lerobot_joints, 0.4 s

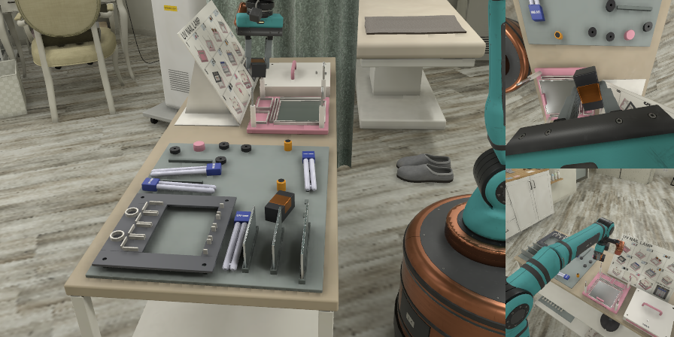R joints -23 4 96 5 76 74, 655 269 199, 4 10 -99, 79 61 9, 36. Camera -35 1363 610, 48 -73 -48, -85 -53 -5
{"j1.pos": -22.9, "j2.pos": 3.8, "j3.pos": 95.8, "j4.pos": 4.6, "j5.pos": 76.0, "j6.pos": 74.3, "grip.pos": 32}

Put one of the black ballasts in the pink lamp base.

{"j1.pos": -17.6, "j2.pos": 5.3, "j3.pos": 102.8, "j4.pos": 3.8, "j5.pos": 66.0, "j6.pos": 82.0, "grip.pos": 23}
